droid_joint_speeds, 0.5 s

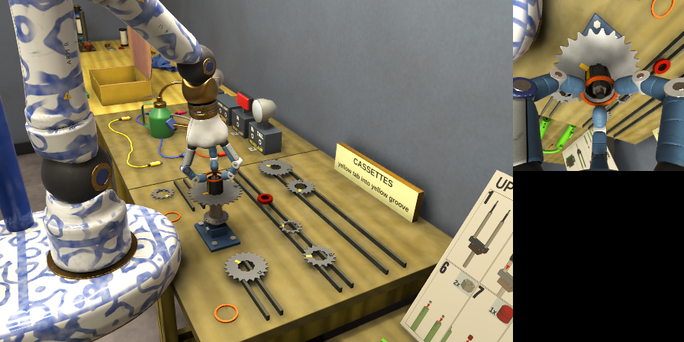R joints -40 -8 -22 141 -8 40 16, 332 68 157, 11 0 -99, 99 12 11, 37, tips 0 -26 132, 23 15 133, -23 15 133. Torso joints 581. Base. Camera 33 -703 603, 41 79 -46, 89 -46 2

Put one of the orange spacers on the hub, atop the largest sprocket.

[0.01, 0.11, -0.01, 0.07, 0.04, -0.17, -0.04, 0.84, 0.000, 0.000, 0.000, 0.000, 0.000, 0.000, 0.000, 0.000, 0.000, 0.000, 0.000, 0.000, 0.000]
